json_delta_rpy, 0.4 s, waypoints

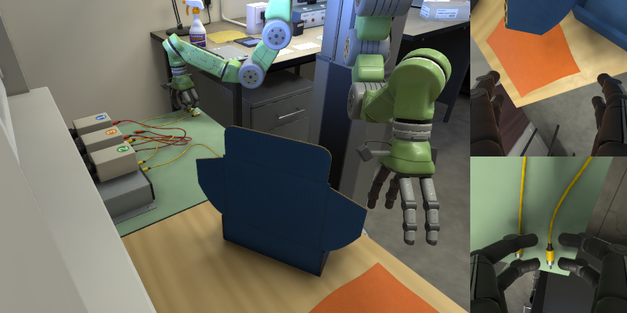R 341 -434 18, -3 10 -99, 20 -97 -11, 23, tips 18 -20 130, 18 20 131, -18 20 131, -18 -19 130. L 351 518 175, 22 26 -94, -48 -81 -34, 126, tips 18 74 147, 18 -74 147, -18 -74 147, -18 74 147. Base. Camera 838 744 619, -44 -71 -55, -84 54 -2

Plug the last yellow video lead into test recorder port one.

{"right": {"position": {"x": 1.2, "y": 0.6, "z": -15.2}, "rotation": {"roll": -0.1, "pitch": -0.6, "yaw": 0.7}, "grip": 0.13, "thumb": {"thumb_x": 0.0, "thumb_y": 3.5, "thumb_z": -0.5}, "index": {"index_x": 0.0, "index_y": -3.5, "index_z": -1.0}, "middle": {"middle_x": 0.0, "middle_y": -3.5, "middle_z": -1.0}, "ring": {"ring_x": 0.0, "ring_y": 4.0, "ring_z": -1.2}}, "left": {"position": {"x": -0.2, "y": 0.0, "z": 0.1}}, "base": {"forward": 0.2, "left": 0.0, "turn_left": 0.0}}
